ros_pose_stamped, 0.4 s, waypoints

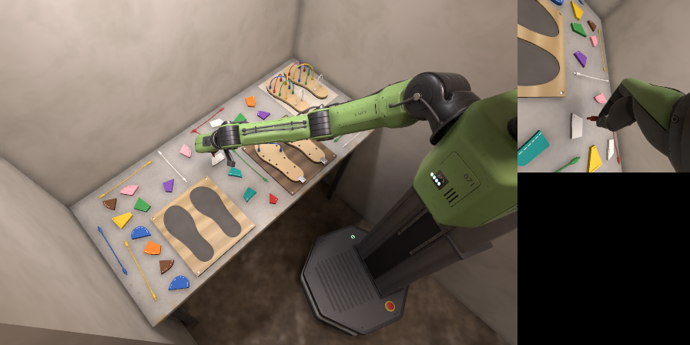R 523 -530 106, -24 -37 -90, 92 -39 -8, 0, tips 15 38 125, 16 53 126, 7 45 66, -10 42 59. Base. Camera 599 145 1105, -18 -46 -87, -94 35 1
pose: {position: {x: 0.5229, y: -0.5302, z: 0.1065}, orientation: {x: 0.807, y: 0.545, z: -0.208, w: 0.091}}
gripper: {position: 0.0000}
thumb: {thumb_x: 0.0153, thumb_y: 0.0383, thumb_z: 0.1250}
index: {index_x: 0.0163, index_y: 0.0530, index_z: 0.1260}
middle: {middle_x: 0.0065, middle_y: 0.0446, middle_z: 0.0664}
ring: {ring_x: -0.0097, ring_y: 0.0416, ring_z: 0.0587}
base: {forward: 0.0000, left: 0.0000, turn_left: 0.000}

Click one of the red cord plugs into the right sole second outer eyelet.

pose: {position: {x: 0.5213, y: -0.5318, z: 0.1055}, orientation: {x: 0.808, y: 0.544, z: -0.208, w: 0.092}}
thumb: {thumb_x: 0.0155, thumb_y: 0.0489, thumb_z: 0.1220}
index: {index_x: 0.0181, index_y: 0.0423, index_z: 0.1226}
middle: {middle_x: 0.0065, middle_y: 0.0446, middle_z: 0.0656}
ring: {ring_x: -0.0098, ring_y: 0.0416, ring_z: 0.0593}
base: {forward: 0.0000, left: 0.0000, turn_left: 0.002}
